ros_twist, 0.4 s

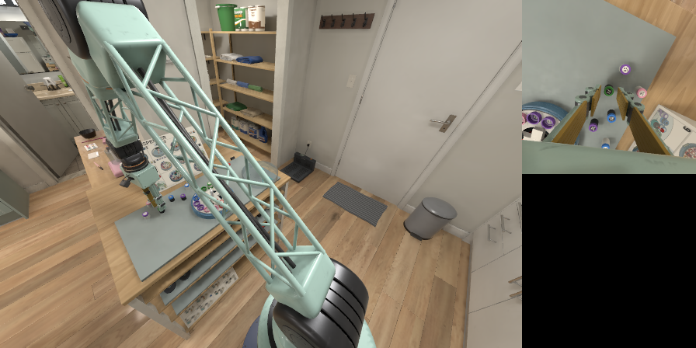R 817 114 73, 0 0 -100, 96 28 0, 42. Base. Camera 41 150 746, 55 -54 -64, -70 -71 0

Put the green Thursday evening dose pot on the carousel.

twist: {linear: {x: -0.001, y: -0.001, z: -0.036}, angular: {x: 0.01, y: 0.01, z: -0.01}}
gripper: {position: 0.042}
cmd_vel: {linear: {x: 0.000, y: 0.000}, angular: {z: 0.000}}
